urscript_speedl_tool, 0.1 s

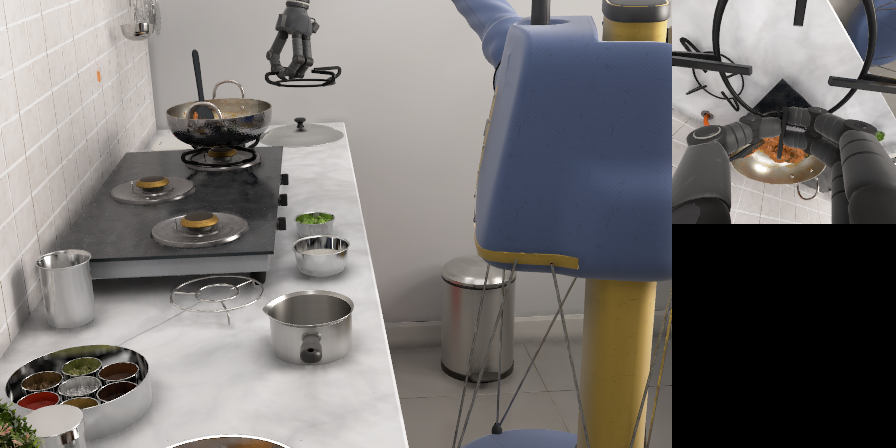R -146 394 2354, -21 96 -19, 68 0 -74, 0, tips 0 -13 158, 15 9 160, -15 9 159. Base. Camera 658, -1 32 95, 100 4 0

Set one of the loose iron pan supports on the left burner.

speedl(in_tool([-0.230, 0.122, -0.071, -0.02, 0.06, -0.14]), a=5)
rq_move(255)
set_thumb([0.000, 0.000, 0.000])
set_index([0.000, 0.000, 0.000])
set_middle([0.000, 0.000, 0.000])
set_base([0.000, 0.000, 0.00])
